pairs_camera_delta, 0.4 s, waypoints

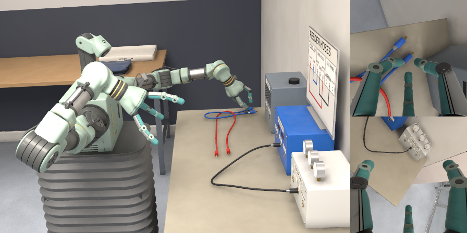R -32 9 1447, 82 52 24, 21 12 -97, 142, tips 0 -82 147, 71 41 147, -71 41 147. L 358 -64 2377, 61 67 42, 75 -67 -3, 28, tips 0 22 147, 19 -11 147, -19 -12 147. Base. Camera 880, -6 -93 -36

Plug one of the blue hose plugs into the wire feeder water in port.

R: position x=+0 y=+0 z=+0 | L: position x=+28 y=+26 z=+8 rotation rx=-0.7 ry=-1.1 rz=+4.4 grip=-1 index index_x=+0 index_y=+0 index_z=+0 middle middle_x=+0 middle_y=+0 middle_z=+0 | base forward=+0 left=+0 turn_left=+0.0
